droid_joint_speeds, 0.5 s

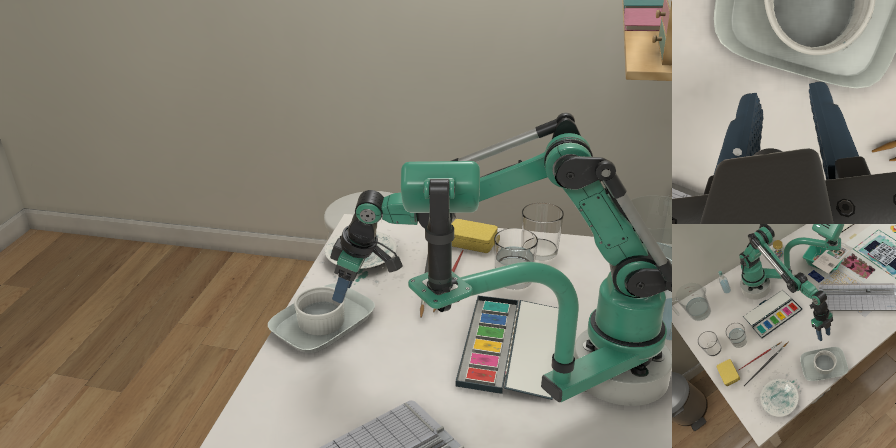R joints -51 33 115 -7 71 8, 299 333 120, 29 18 -94, 68 -73 7, 30. Camera -607 746 819, 79 -36 -50, -45 -89 -8

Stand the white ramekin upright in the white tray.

done
